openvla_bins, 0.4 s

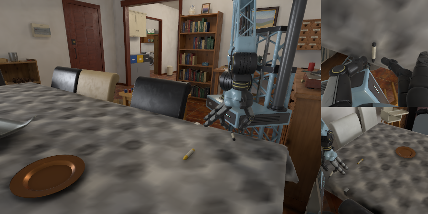R 328 83 837, 2 91 41, -97 -8 22, 38, tips 0 -32 176, 30 121 160, 0 29 178, -30 122 160. Camera 393, 1 -95 -31

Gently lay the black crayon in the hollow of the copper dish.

129 136 130 127 128 129 49 128 129 128 128 126 129 128 124 128 128 126 129
